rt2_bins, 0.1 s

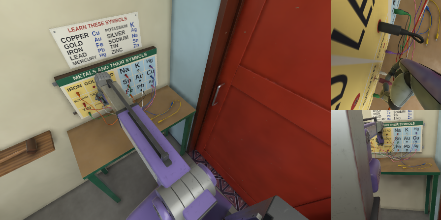R 791 -47 185, 53 59 -61, -20 -62 -76, 0, tips 16 37 104, 19 56 103, 7 33 70, -8 29 64, -17 31 57. Base. Camera 13 116 855, 48 -46 -74, -69 -72 0

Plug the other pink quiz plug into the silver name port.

0 126 128 128 128 128 128 254 128 128 128 128 128 128 128 128 128 128 128 128 128 128 128 128 128 128
